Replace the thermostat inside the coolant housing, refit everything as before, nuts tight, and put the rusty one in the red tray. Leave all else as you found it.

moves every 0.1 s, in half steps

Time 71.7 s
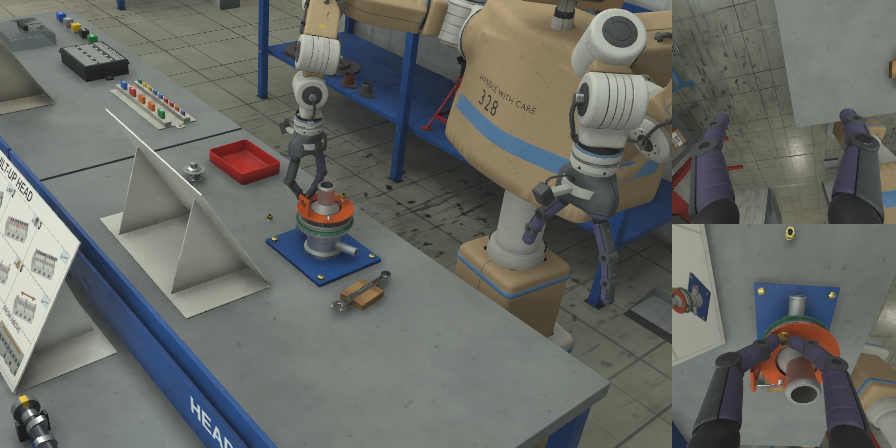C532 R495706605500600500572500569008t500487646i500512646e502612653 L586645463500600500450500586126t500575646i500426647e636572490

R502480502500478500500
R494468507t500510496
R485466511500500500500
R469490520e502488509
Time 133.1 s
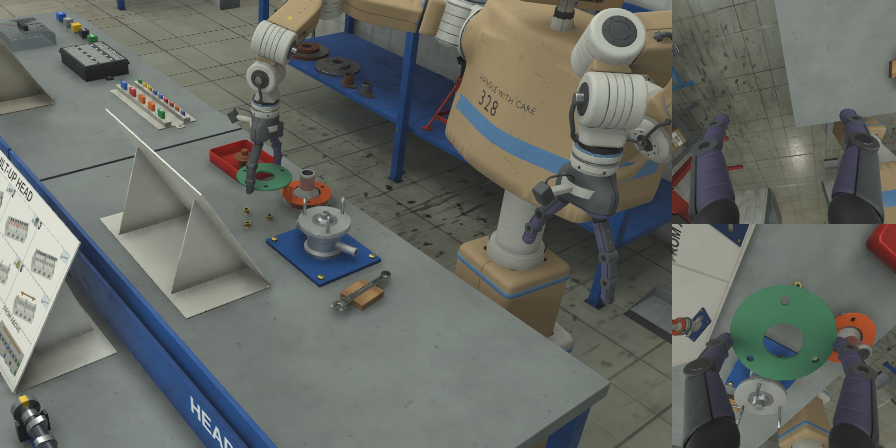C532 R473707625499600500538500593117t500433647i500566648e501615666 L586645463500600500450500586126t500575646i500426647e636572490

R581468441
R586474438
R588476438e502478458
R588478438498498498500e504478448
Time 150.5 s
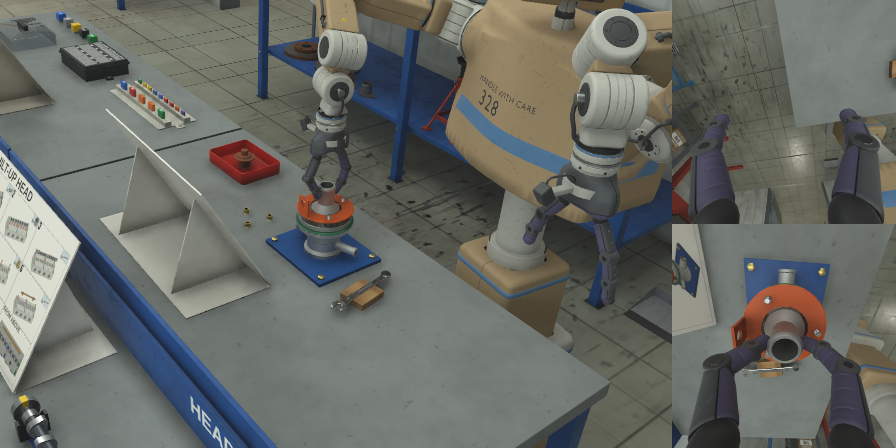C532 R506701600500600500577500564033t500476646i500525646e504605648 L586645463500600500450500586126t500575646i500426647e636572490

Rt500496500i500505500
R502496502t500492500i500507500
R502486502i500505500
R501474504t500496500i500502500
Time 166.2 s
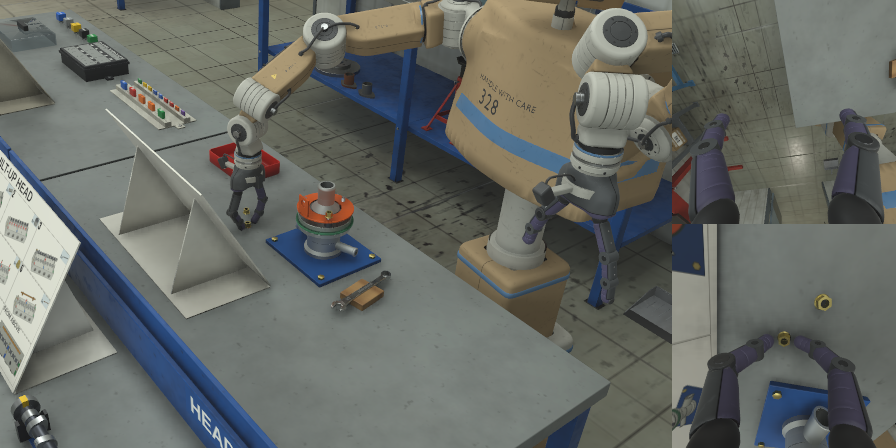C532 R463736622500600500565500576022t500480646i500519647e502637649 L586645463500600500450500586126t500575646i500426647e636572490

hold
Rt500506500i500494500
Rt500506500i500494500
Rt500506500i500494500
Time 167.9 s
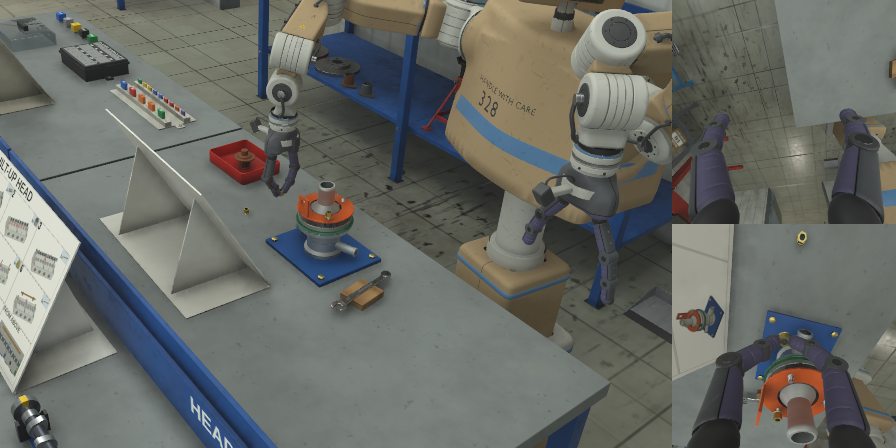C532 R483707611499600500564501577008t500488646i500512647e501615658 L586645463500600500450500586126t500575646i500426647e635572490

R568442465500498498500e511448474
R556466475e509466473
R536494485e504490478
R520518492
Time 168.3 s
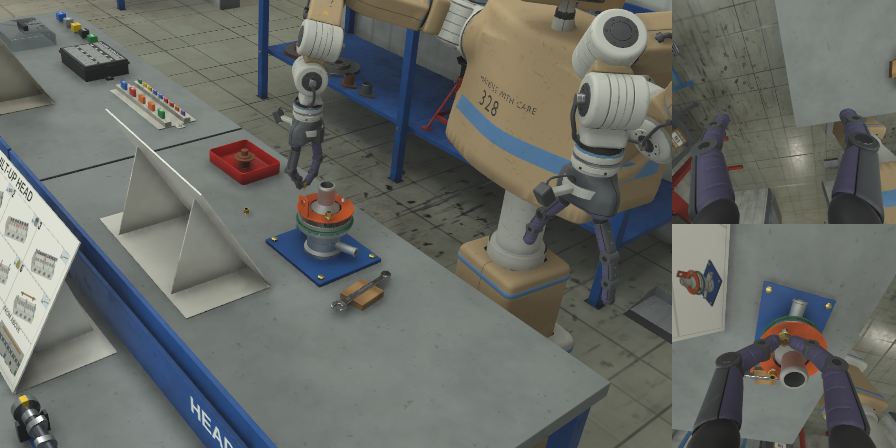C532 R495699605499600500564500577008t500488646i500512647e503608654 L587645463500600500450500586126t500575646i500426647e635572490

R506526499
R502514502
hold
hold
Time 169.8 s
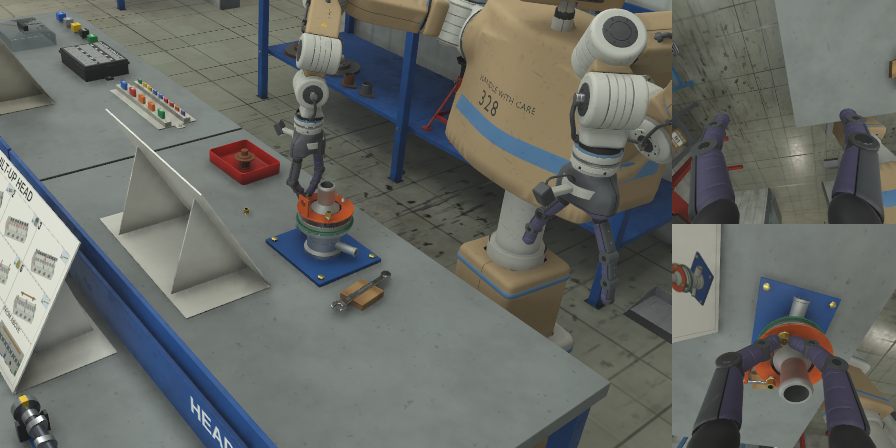C532 R495705605500600500564500577008t500488646i500512647e502612653 L586645463500600500450500586126t500575646i500426647e636572490

R502502502500524500500
R502498502500544500500
R502498502500556500500
R502498502500552500500
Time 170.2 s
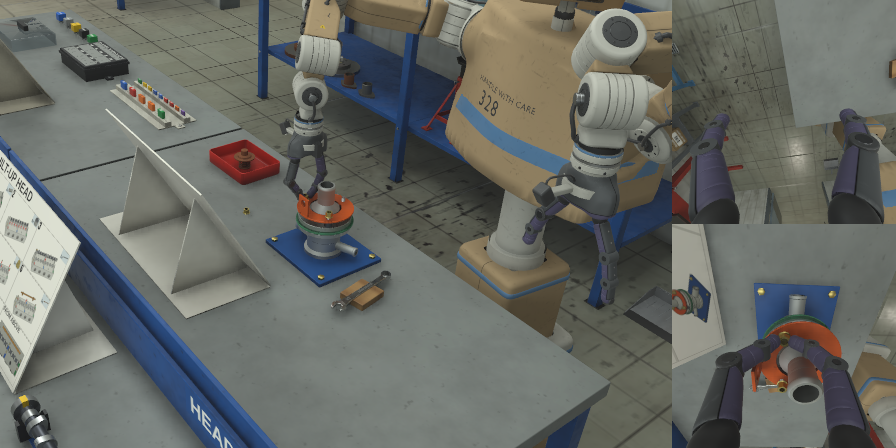C532 R495706605500600500582500558008t500488646i500512647e502613653 L586645463500600500450500586126t500575646i500426647e636572490

R504498503500534500500
hold
R504498503500502500500
hold
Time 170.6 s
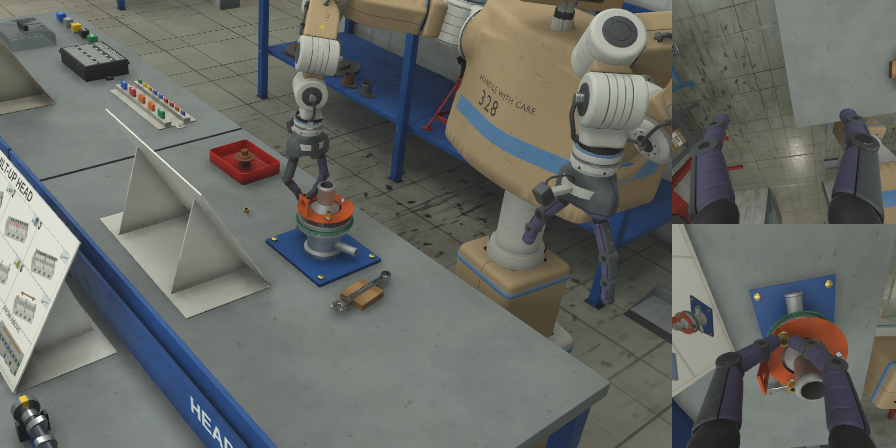C532 R495706605500600500589500545008t500488646i500512647e501614653 L586645463500600500450500586126t500575646i500426647e636572490

R502498502500502500500t500508497i500489496
R502498502500506500500t500503499i500496499
R504498503500510500500t500499500i500501500
Rt500497500i500503500
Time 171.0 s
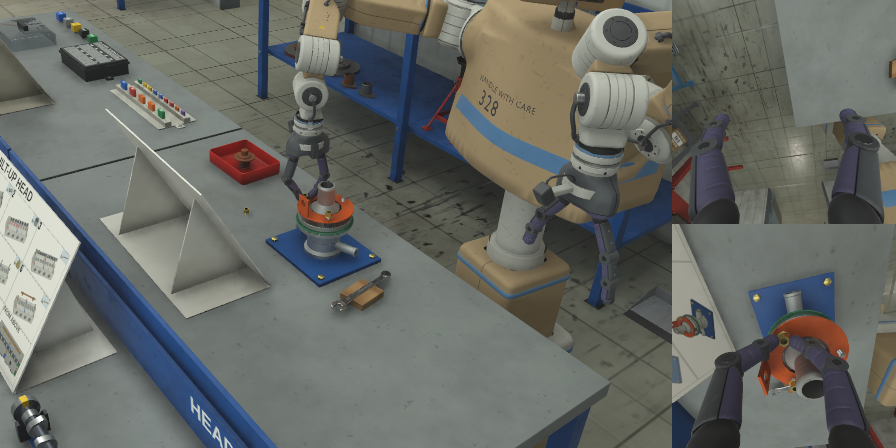C532 R495706605500600500592500540011t500486646i500513647e501614653 L586645463500600500450500586126t500575646i500426647e636572490

R502496502t500495500i500505500
R499480504500502500500t500494500i500506500
R496466507e505470503
R486470518500506500500e506464509
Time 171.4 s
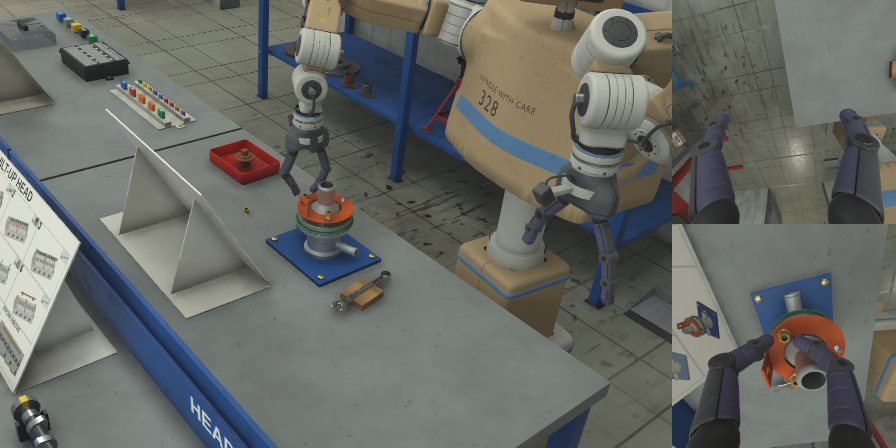C532 R494702605500600500592500539022t500480646i500519647e502612654 L586645463500600500450500586126t500575646i500426647e636572490

R474488527500510500500
R459510541500514500500
R446530554500518500500
R439538561500520500500
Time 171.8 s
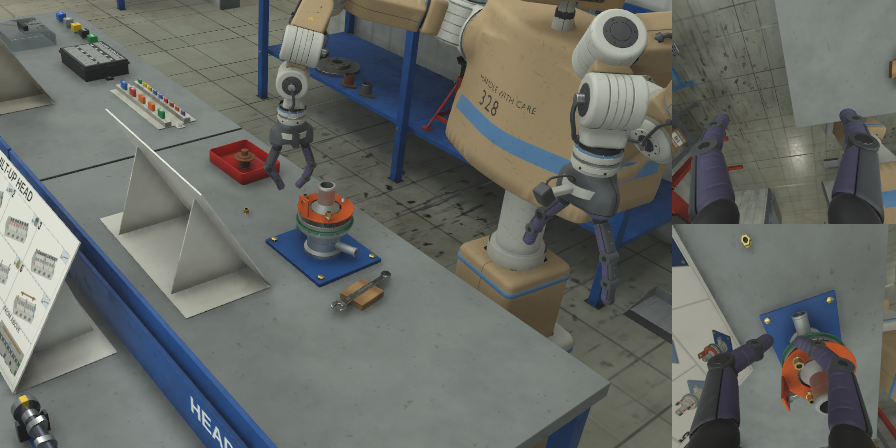C532 R485706615501600500596499528023t500479646i500520647e502611659 L586645463500600500450500586126t500575646i500426647e636572490

R436540565500520502500
R435540566500522502500
R435542566500522502500t500501500
R436540565500522502500
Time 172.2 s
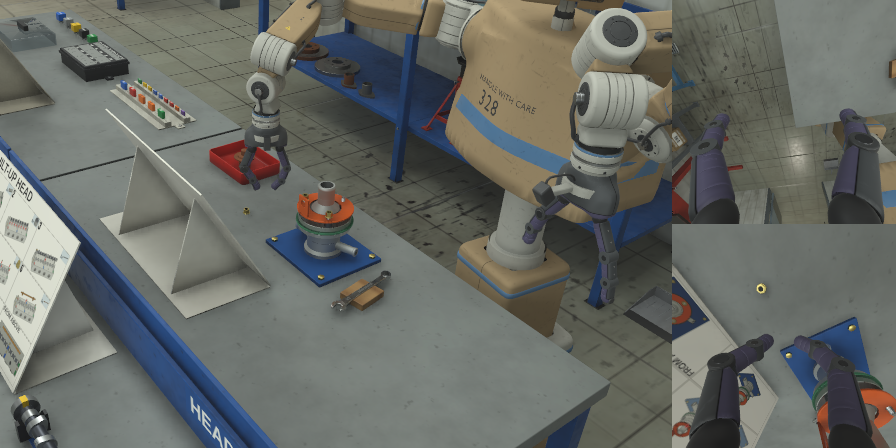C532 R471715628501600500599499513023t500480646i500520647e501618665 L586645463500600500450500586126t500575646i500426647e636572490

R439540561500522502500
R451544549500518502500
R464550536500512502500
R481546521
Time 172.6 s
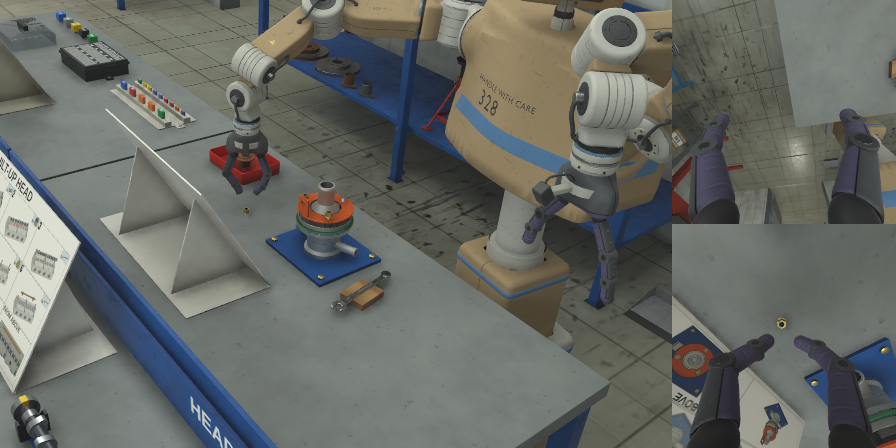C532 R461725637501600500600499501022t500480646i500520647e500626664 L586645463500600500450500586126t500575646i500426647e636572490

R494538507502502502500
R502520500
hold
hold
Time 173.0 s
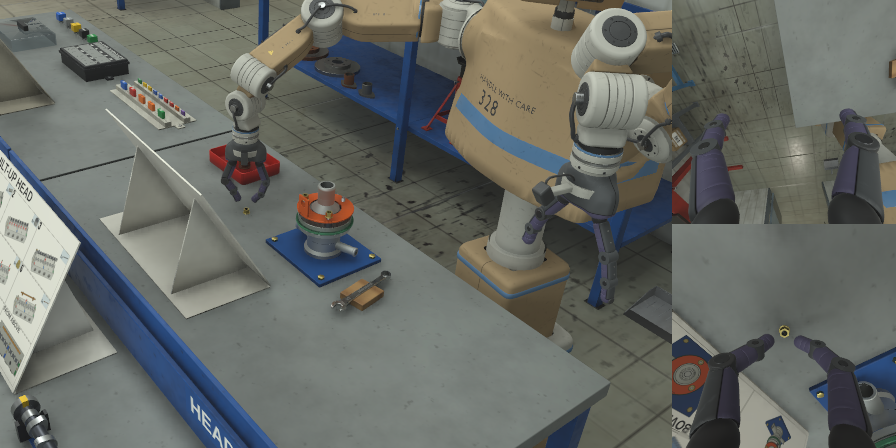C532 R460729638500600501600500501022t500480646i500520647e500630663 L586645463500600500450500586126t500575646i500426647e636572490

hold
hold
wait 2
R504514501
R504530499
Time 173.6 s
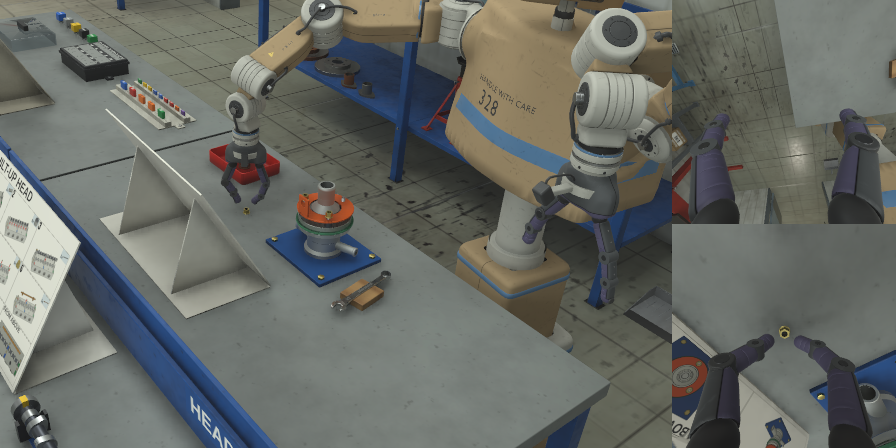C532 R460731638500600500600500501022t500480646i500520647e500631662 L586645463500600500450500586126t500575646i500426647e636572490

R506534499
R504526501
R502514502
R504504503
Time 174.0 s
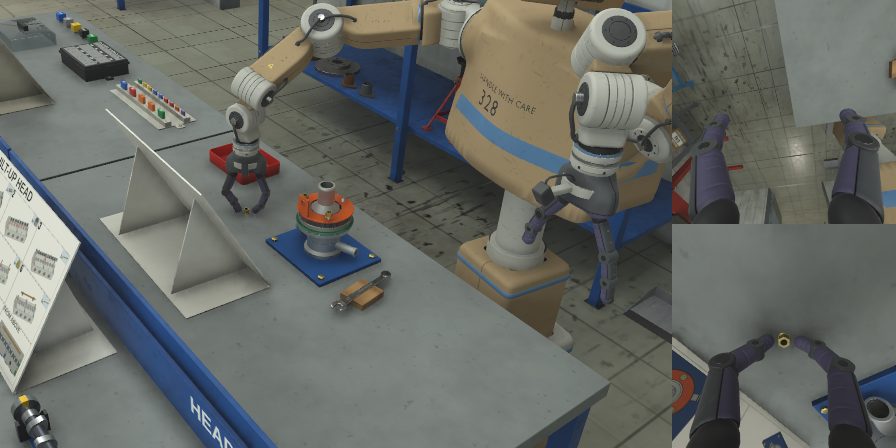C532 R460736638500600501600500501022t500481646i500520647e501635660 L586645463500600500450500586126t500575646i500426647e636572490

hold
hold
Rt500506500i500494500
hold
Rt500506500i500494500
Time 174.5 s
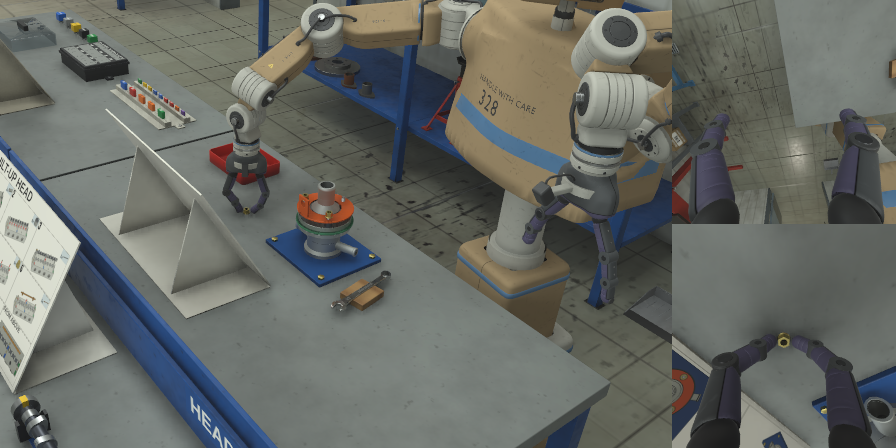C532 R460736638500600500600500501014t500485646i500516647e501635660 L586645463500600500450500586126t500575646i500426647e636572490

Rt500506500i500494500
Rt500506500i500494500
Rt500503498i500495498
R504498501498500500500t500506496i500489495
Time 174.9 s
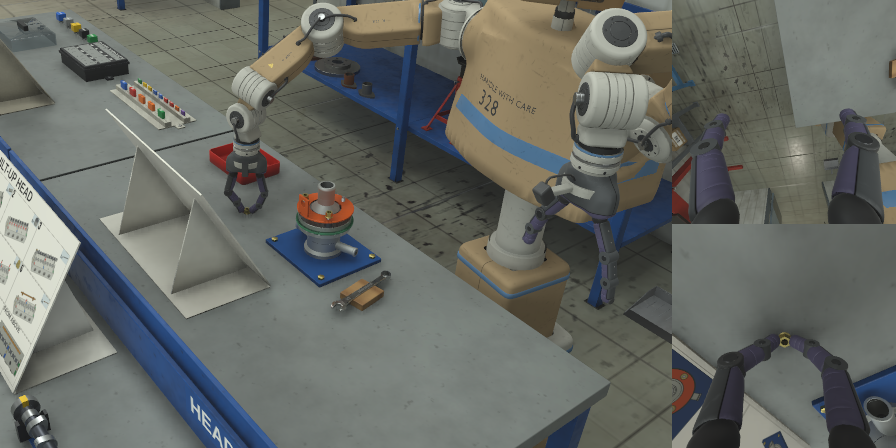C532 R461736637500600500600500501009t500487647i500513647e501635660 L586645463500600500450500586126t500575646i500426647e636572490

Rt500510494i500484492
R504486501i500485493
R504466501
R515444495500502500500t500510496
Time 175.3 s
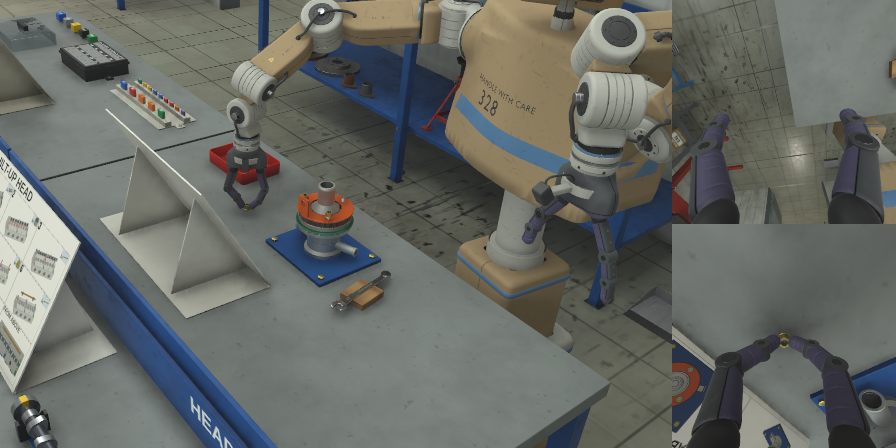C532 R461732637500600500600500501008t500488646i500512647e500633662 L586645463500600500450500586126t500575646i500426647e636572490

R534430484500504500500
R557428473500506500500
R577438463500508498500
R586448456500510498500
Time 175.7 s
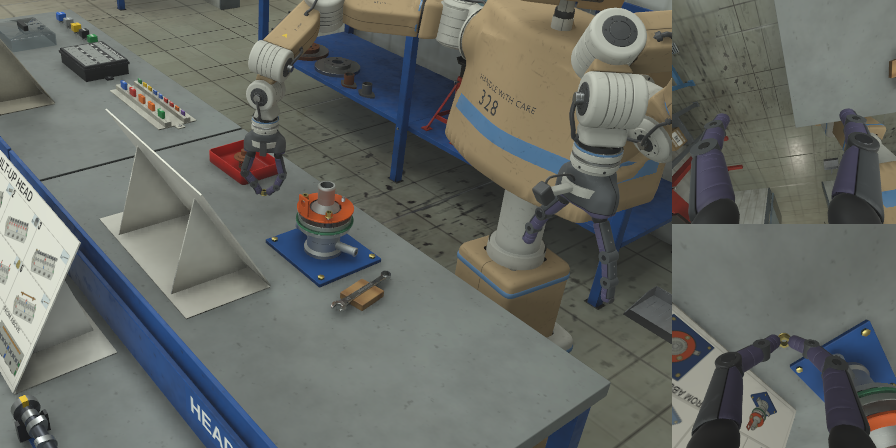C532 R473719631500600500600500496008t500488646i500512647e501624670 L586645463500600500450500586126t500575646i500426647e636572490

R589450455500510498500
R591450453500510498500
R591448453500510498500e500468478
R589450455500510498500e501460465
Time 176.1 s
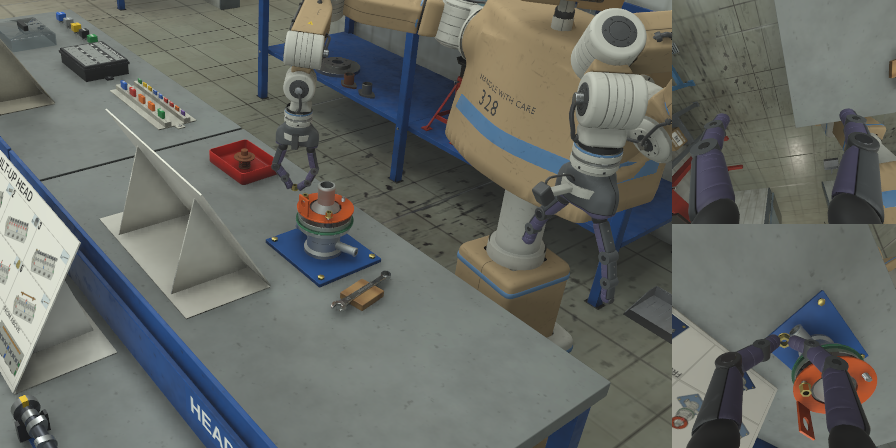C532 R491709621499600499599501489008t500488646i500512647e501618670 L586645463500600500450500586126t500575646i500426647e635572490

R591450453500508498500e503452456
R589454455501508496500e506452450
R588454457501510496500
R575464464500508498500
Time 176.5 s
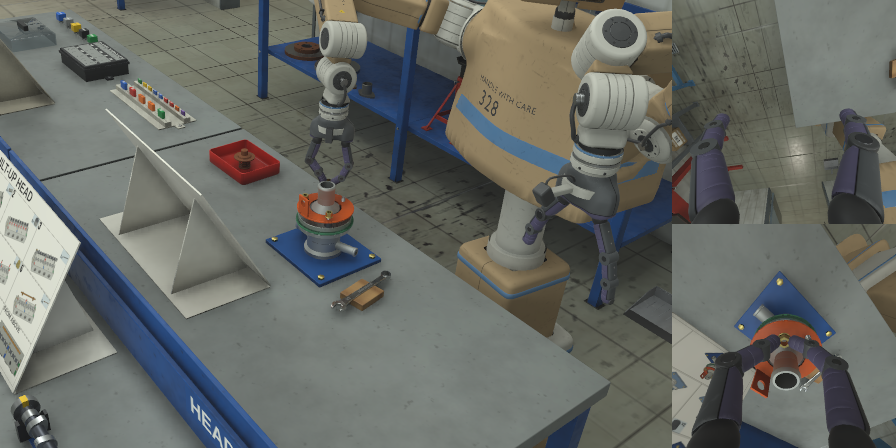C532 R509699611499600500598501482008t500488646i500512647e502608661 L586645463500600500450500586126t500575646i500426647e635572490

R559482473500506498500
R538506483
R520526492
R509528498
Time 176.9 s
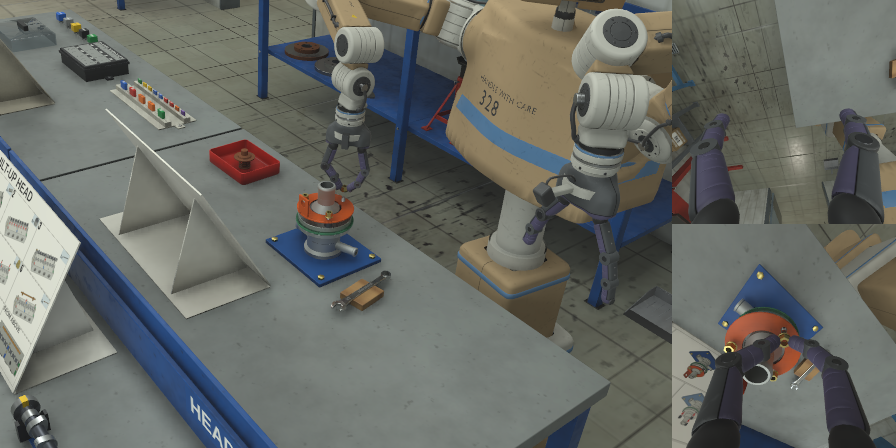C532 R516702608500600500598500480008t500488646i500512647e502609654 L586645463500600500450500586126t500575646i500426647e635572490

hold
hold
hold
R502498502
hold
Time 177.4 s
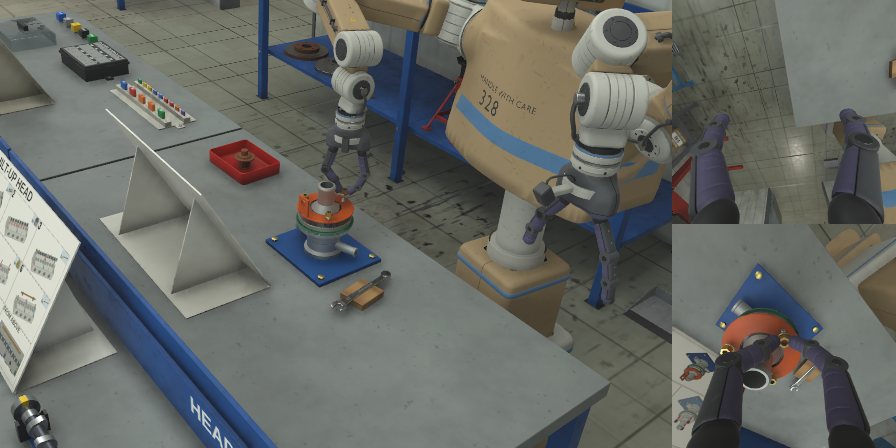C532 R516703608500600500598500480008t500488646i500512647e502610654 L586645463500600500450500586126t500575646i500426647e636572490

hold
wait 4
R499498504
hold
R502498502
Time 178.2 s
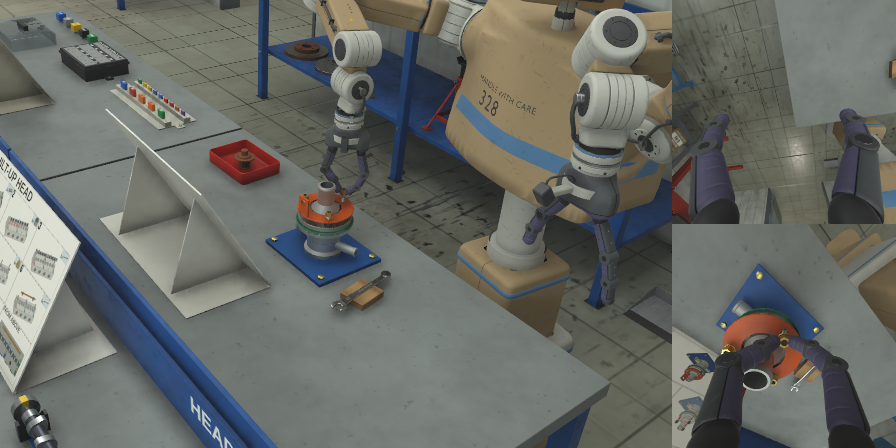C532 R516703608500600500598500480008t500488646i500512647e502610654 L586645463500600500450500586126t500575646i500426647e636572490

hold
hold
R501502504
R501508504
R501508504500502500500
